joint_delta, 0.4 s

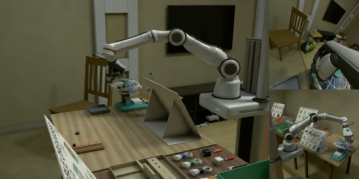R joints 24 53 53 -72 94 93, 673 -453 180, 12 -18 -98, -64 -76 7, 1, tips 24 49 155, 26 80 156, 10 64 89, -14 61 79, -31 59 72. Torso joints 583. Base. Camera 1097 1403 631, -29 -92 -26, -95 31 -1

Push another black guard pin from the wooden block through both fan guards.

R500501503501496505499t502514494i502488494m500499501r500500500l501500500 B500500500
